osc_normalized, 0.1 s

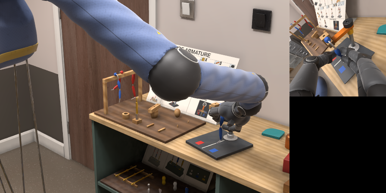R 662 -562 131, 54 63 -56, 46 -78 -43, 9, tips 0 -14 177, 15 14 179, -15 22 178. Base. Camera -769 -1289 825, 75 56 -35, 60 -80 -1

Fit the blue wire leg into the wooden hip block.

[0.001, 0.000, 0.007, 0.000, 0.000, 0.000, 1.00, 0.000, 0.000, 0.000, 0.000, 0.000, 0.000, 0.000, 0.000, 0.000, 0.000, 0.000, 0.000]
